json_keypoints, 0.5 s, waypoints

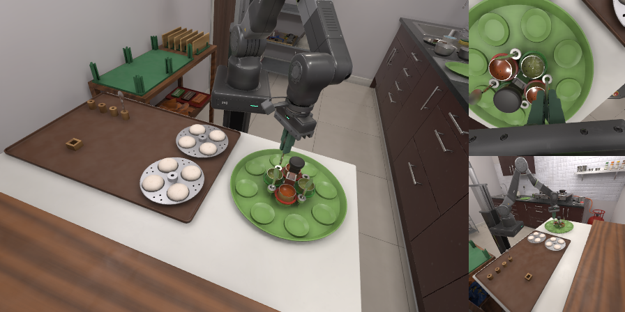R 563 123 123, 0 0 -100, -89 -46 0, 5. Base. Camera 1092 -43 552, -74 4 -67, -4 99 10
{"arm": {"points": [563.8, 123.0, 242.7, 574.7, 129.2, 122.7, 552.2, 117.5, 122.8]}, "base": [0.0, 0.0, 0.000]}

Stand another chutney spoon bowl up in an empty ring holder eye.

{"arm": {"points": [562.6, 121.4, 209.3, 571.3, 126.5, 89.3, 553.2, 117.0, 89.4]}}
